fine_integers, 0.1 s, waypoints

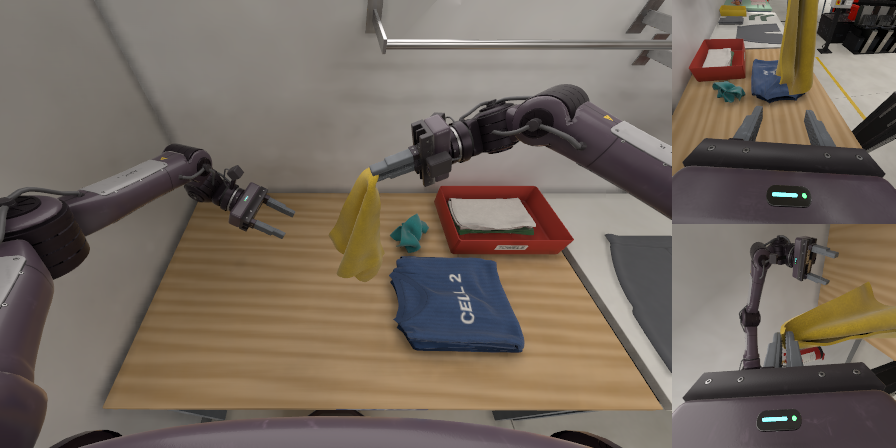R 508 -75 524, -17 94 -31, 6 -30 -95, 6. L 561 129 318, -21 -88 -42, -97 24 -2, 60. Base. Head 0 50. Camera 135 0 830, 64 0 -77, 0 -100 0
50773,-7476,52383,-18788,-1715,1253,560,56117,12883,31765,12839,-16732,8505,6020,0,0,0,8,8752

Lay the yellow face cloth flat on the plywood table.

50016,-7594,52365,-18731,-2345,1720,701,55519,10222,32937,11679,-17242,7654,6020,1,45,4,8,8773
